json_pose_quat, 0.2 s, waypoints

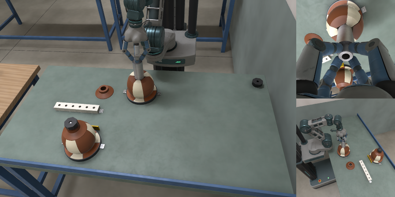R 395 -91 1101, 15 -6 -99, 96 27 13, 25, tips 0 -21 157, 22 0 157, 0 22 157, -22 0 157. Base. Camera 1253 165 1785, -65 -17 -74, -16 98 -9
{"arm": {"position": [0.395, -0.091, 1.101], "rotation": [0.079, 0.606, 0.791, 0.020], "gripper": 0.025, "thumb": [0.000, -0.021, 0.157], "index": [0.022, 0.000, 0.157], "middle": [0.000, 0.022, 0.157], "ring": [-0.022, 0.000, 0.157]}, "base": [0.000, 0.000, 0.000]}

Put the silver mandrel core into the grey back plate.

{"arm": {"position": [0.395, -0.091, 1.093], "rotation": [0.079, 0.605, 0.792, 0.021], "gripper": 0.010, "thumb": [0.000, 0.000, 0.146], "index": [-0.014, 0.002, 0.133], "middle": [0.000, -0.015, 0.132], "ring": [0.013, 0.002, 0.134]}}
